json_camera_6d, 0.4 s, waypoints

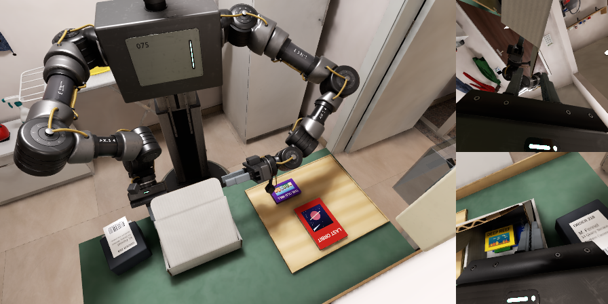R -213 220 805, 29 96 6, -95 29 -14, 2. L -1 87 796, -93 31 -21, 26 13 -96, 36. Base. Camera 1755, -2 -61 -79
{"right": {"position": [-0.213, 0.220, 0.805], "rotation": [0.148, 0.013, -0.989, -0.946, 0.293, -0.138], "gripper": 0.002}, "left": {"position": [-0.001, 0.087, 0.796], "rotation": [0.263, 0.943, 0.204, 0.265, 0.133, -0.955], "gripper": 0.036}, "base": [0.000, 0.000, 0.000]}

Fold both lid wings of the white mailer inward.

{"right": {"position": [-0.213, 0.222, 0.806], "rotation": [0.149, 0.023, -0.989, -0.947, 0.291, -0.135], "gripper": 0.001}, "left": {"position": [-0.015, 0.092, 0.792], "rotation": [0.264, 0.943, 0.204, 0.265, 0.133, -0.955], "gripper": 0.029}, "base": [0.000, 0.000, 0.000]}
